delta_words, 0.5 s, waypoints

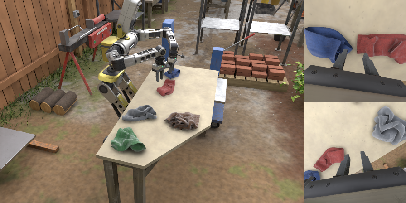R 60 833 1523, 0 100 1, -68 1 -73, 30. L 177 952 1891, -3 100 -6, -39 -7 -92, 45. Base. Camera 1803, 1 56 83, 100 -1 0

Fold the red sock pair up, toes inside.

R left 29 up 11 near 76 cw 3 L left 9 down 44 near 31 tipnear 2 tipleft 1 B500500500
